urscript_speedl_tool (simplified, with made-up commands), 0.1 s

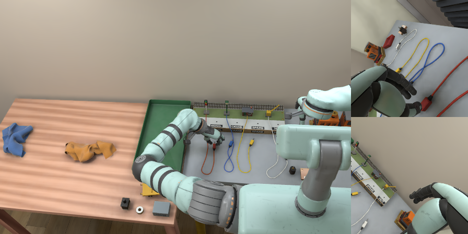R 316 909 718, 0 100 0, 11 0 99, 81, tips 13 -10 103, 18 89 104, 3 90 105. L 34 1193 839, 3 99 16, -99 1 14, 14, tips 13 -28 103, 18 -53 104, 4 -56 105. Camera 1236, -8 77 64, 99 11 0

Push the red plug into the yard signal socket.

right: speedl(in_tool([0.000, 0.000, 0.000, 0.00, 0.00, 0.00]), a=5)
right: rq_move(0)
right: set_thumb([0.000, 0.000, 0.000])
right: set_index([0.000, 0.000, 0.000])
right: set_middle([0.000, 0.000, 0.000])
left: speedl(in_tool([0.014, -0.002, 0.067, 0.00, 0.00, 0.00]), a=5)
left: rq_move(217)
left: set_thumb([0.000, 0.000, 0.000])
left: set_index([0.000, -0.010, 0.003])
left: set_middle([0.000, 0.000, 0.000])
